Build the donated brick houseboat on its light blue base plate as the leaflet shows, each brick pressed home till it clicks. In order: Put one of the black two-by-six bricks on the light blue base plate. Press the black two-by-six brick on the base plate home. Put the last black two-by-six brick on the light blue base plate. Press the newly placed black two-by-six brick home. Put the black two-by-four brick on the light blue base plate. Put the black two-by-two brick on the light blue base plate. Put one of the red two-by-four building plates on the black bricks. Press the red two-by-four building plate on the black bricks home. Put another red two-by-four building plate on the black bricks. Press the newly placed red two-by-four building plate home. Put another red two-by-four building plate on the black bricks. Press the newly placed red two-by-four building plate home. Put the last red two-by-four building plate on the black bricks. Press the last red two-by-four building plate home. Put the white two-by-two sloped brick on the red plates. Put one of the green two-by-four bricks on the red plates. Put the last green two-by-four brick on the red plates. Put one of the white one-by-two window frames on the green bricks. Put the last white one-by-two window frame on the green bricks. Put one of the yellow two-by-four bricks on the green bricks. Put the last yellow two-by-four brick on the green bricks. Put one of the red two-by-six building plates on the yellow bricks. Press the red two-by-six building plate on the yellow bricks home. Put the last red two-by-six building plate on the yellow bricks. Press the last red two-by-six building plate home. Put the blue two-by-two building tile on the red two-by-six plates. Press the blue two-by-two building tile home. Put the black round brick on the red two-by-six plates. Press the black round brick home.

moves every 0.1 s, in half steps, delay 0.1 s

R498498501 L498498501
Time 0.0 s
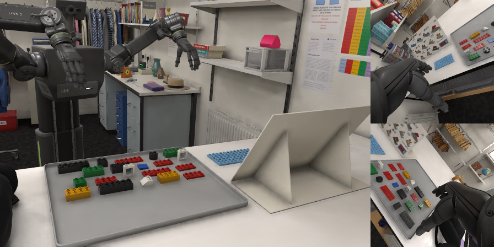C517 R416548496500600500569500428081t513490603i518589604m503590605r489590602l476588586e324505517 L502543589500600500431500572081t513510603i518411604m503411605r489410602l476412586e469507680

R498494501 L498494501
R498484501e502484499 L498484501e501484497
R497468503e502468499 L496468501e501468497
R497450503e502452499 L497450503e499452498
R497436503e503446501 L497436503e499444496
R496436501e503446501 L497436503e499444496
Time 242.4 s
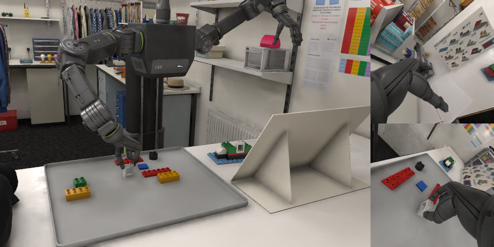C517 R460608479500600500586500551014t513521604i517558605m506537556r492533551l482533545e406531521 L601514579500600500441500581081t513510603i518411604m503411605r489410602l476412586e581478673

R499484503
R501466502t505529489m500501498r500501498l500501499
R503440503500502500500
R510420509e479460506
R529406521500504500500t506529489r500501499l500501499
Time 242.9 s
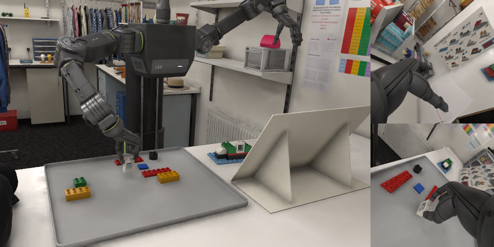C517 R461602479500600500586500550015t514521604i517558605m506538553r492534548l482534544e405529521 L601514579500600500441500581081t513510603i518411604m503411605r489410602l476412586e581478673

R555406537500506500500
R582426552500506500500
R601452564500506500500
R613478572502506499500r499501500
R617492575502508499500e542488480
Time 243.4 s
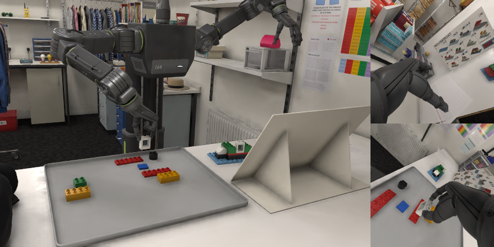C517 R475587488499600499588501547015t517520604i517558605m506538552r492535547l482535543e402522522 L601513579500600500441500581081t513510603i518411604m503411605r489410602l476412586e581478673

R618498575
R618498575499506498500
R617498577499506498500
R617498577499508498500e579488478
R617498575e593484480
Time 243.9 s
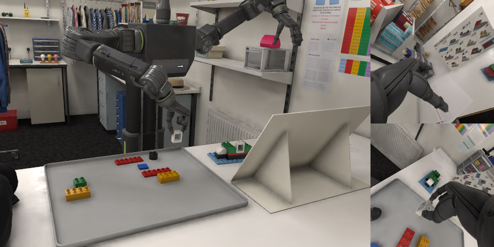C517 R500586504499600500591501542015t517520604i517558605m506538552r491536547l482535543e413520517 L601514579500600500441500581081t513510603i518411604m503411605r489410602l476412586e581478673

R618500575499506498500e602480482
R618500575499506498500
R618498575499508498500
R617500575499508498500
R617500575499508498500e623486509
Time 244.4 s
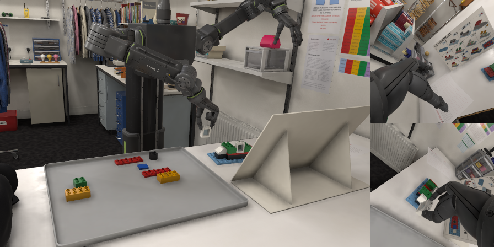C517 R525586519499600500592501538015t517520604i517558605m506538552r491536547l482535543e433516514 L601514579500600500441500581081t513510603i518411604m503411605r489410602l476412586e581478673

R611506573e620486516
R605512567499506498500e614490523
R585524555e595504524
R565532542499506498500e577514522
R538536526e553520516
